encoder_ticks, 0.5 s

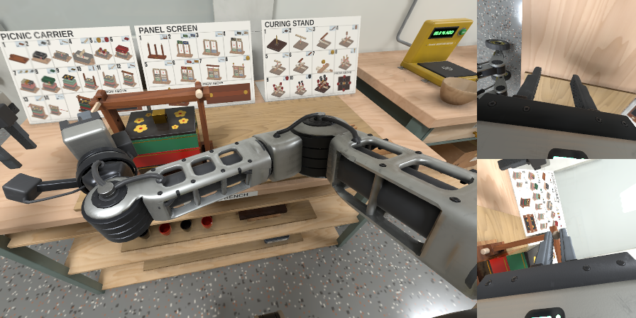R joints 72 -5 -94 102 -19 -81 0, 451 195 237, 90 44 2, -1 -3 100, 13. L joints 88 56 -83 69 -93 94 -77, 519 410 133, 0 0 -100, 100 0 0, 52. Torso joints 372. Base. Head -10 46. Camera 119 -14 446, 68 -12 -72, -17 -98 0
2866,1997,979,3208,1832,1132,2049,13,3048,2682,1101,2832,993,3120,1173,52,372,0,0,2048,1934,2572

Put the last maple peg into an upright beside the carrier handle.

2868,2009,986,3187,1828,1173,2064,0,3048,2681,1101,2832,993,3120,1172,52,372,0,0,2048,1933,2572
